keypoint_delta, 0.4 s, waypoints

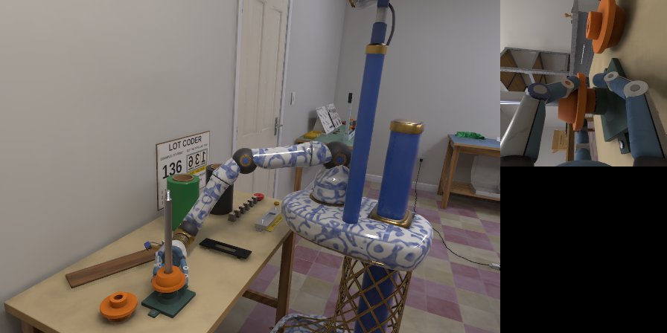R -233 588 839, -15 9 -98, 40 92 2, 61, tips 0 -14 147, 20 11 146, -69 38 149. Base. Camera 651, 2 28 96, 100 -6 0

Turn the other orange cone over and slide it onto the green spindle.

R499498544497492500506508501t500495499i500500500m495509497 B500500499
